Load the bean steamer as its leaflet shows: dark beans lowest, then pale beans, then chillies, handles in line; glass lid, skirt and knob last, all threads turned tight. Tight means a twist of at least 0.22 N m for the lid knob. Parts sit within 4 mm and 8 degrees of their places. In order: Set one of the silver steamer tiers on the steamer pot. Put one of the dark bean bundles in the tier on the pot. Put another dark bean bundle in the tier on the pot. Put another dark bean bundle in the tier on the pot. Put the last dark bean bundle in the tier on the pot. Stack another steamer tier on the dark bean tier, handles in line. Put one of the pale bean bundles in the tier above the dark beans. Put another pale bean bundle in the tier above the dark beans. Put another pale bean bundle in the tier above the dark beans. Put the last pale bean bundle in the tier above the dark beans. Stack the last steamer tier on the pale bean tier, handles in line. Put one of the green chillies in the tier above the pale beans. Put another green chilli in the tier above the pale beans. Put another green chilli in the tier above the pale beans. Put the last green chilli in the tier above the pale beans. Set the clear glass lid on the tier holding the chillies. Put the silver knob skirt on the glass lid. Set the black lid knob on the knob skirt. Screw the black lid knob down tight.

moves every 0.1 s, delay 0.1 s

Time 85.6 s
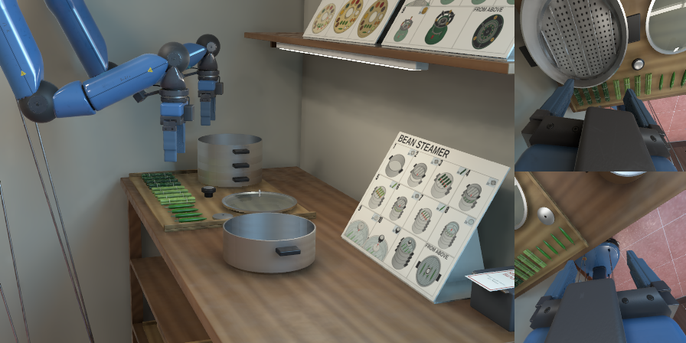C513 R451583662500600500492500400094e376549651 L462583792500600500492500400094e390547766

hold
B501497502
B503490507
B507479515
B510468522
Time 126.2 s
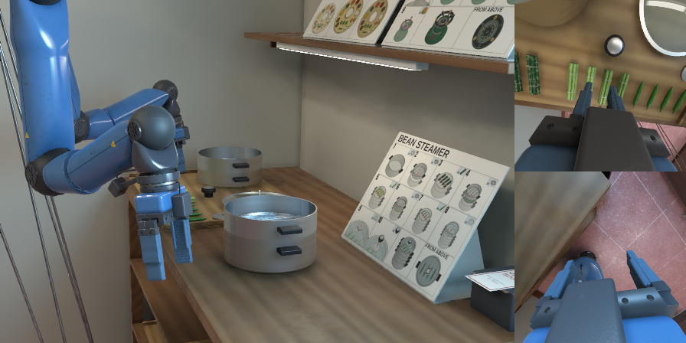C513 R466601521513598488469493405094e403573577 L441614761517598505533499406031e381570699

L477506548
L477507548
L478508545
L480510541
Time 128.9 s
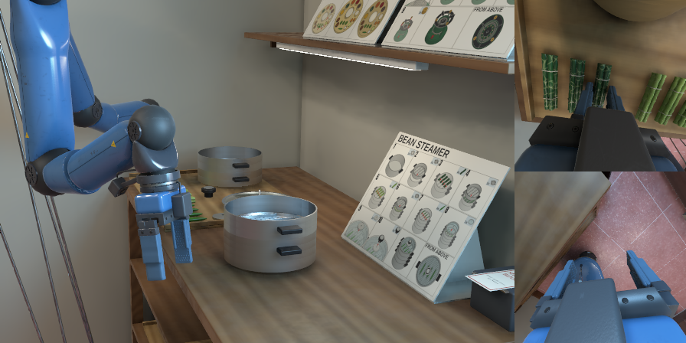C513 R466601521513598488469493405094e403573577 L425632794517598506531500405025e383563718

hold
hold
L501494499
L501484498
L504478492
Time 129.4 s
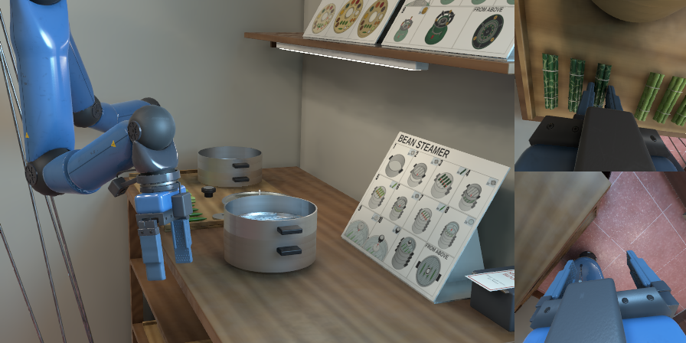C513 R466601521513598488468493405094e403573577 L425630793517598505531500405024e383563718

L509480481
L514484471
L517487465
L520489460
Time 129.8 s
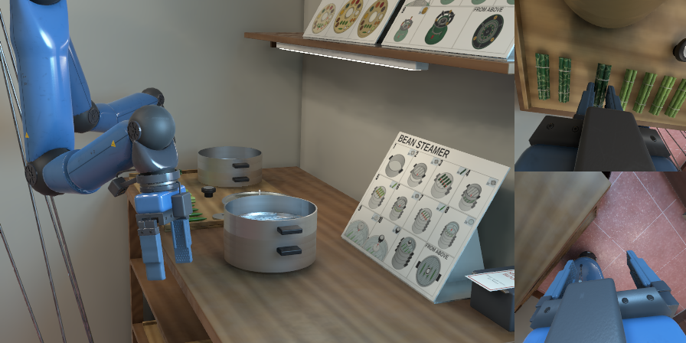C513 R466601521513598488468493405094e403573577 L431621782517598506531500405024e382567709

L522491456
L524492453
L524491451
L524491451
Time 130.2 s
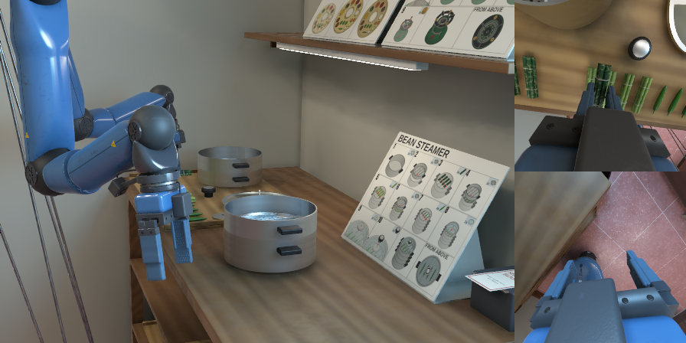C513 R466601521513598488468493405094e403573577 L440618764516598506531501405024e381569700

L524492452
L524492451
L525491451
L525492452
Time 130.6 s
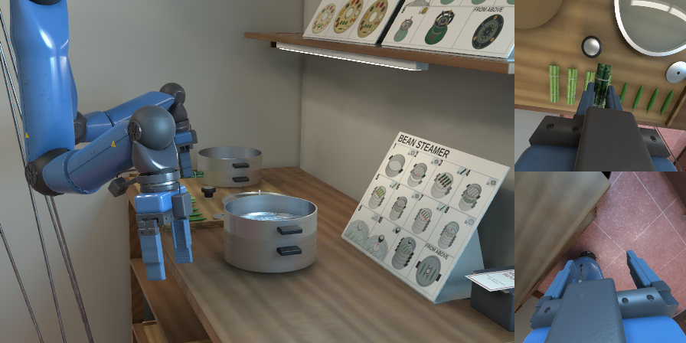C513 R466601521513598488468493405094e403573577 L453613740516598506531501405024e380571690

L524492452
L524491451
L525491451
L525492452
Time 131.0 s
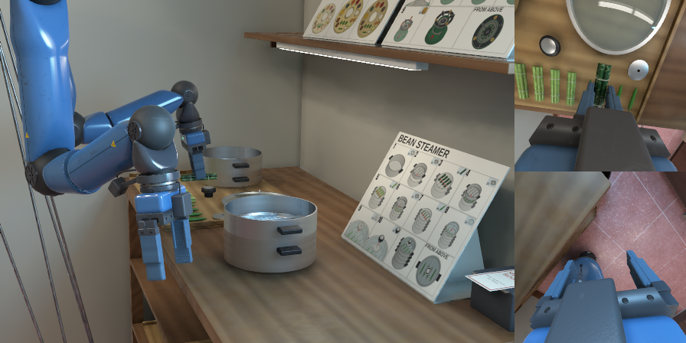C513 R466601521513598488468493405094e403573577 L462610721516598506531501405024e381571687

L525491451
L525491451
L525492452
L525491452
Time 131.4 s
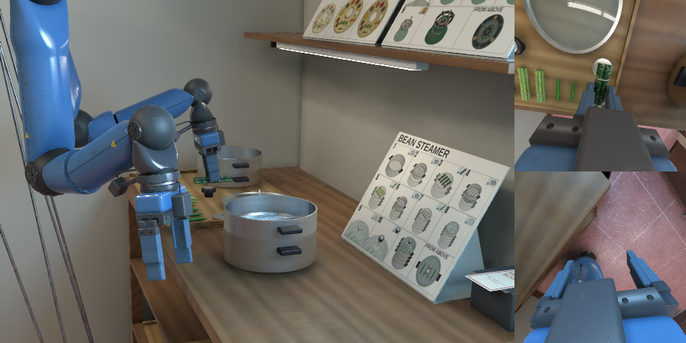C513 R466601521513598488468493405094e403573577 L473606699516598506531501405024e386570684

L525491451500499500500
L524492451
L524492451
L524491452
